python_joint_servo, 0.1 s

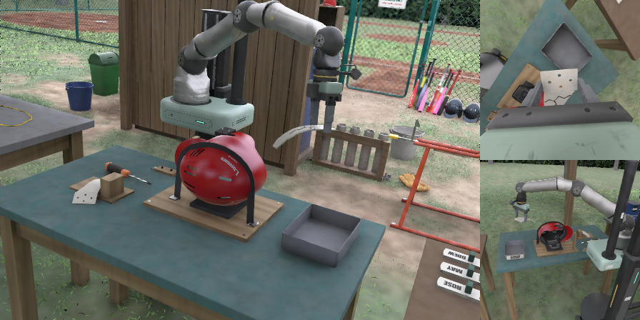R joints -66 54 -4 46 -1 73 108, 358 645 315, 11 9 -99, 68 72 14, 68. Torso joints 538. Base. Camera 1493 991 656, -83 -42 -37, -48 87 8
arm.servo_j([-1.158, 0.941, -0.066, 0.804, -0.010, 1.270, 1.879])
arm.gripper.move(0.068)
torso.move(0.538)
base.move(0.000, 0.000, 0.000)

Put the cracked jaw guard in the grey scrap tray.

arm.servo_j([-1.162, 1.026, -0.024, 0.774, -0.078, 1.165, 1.599])
arm.gripper.move(0.058)
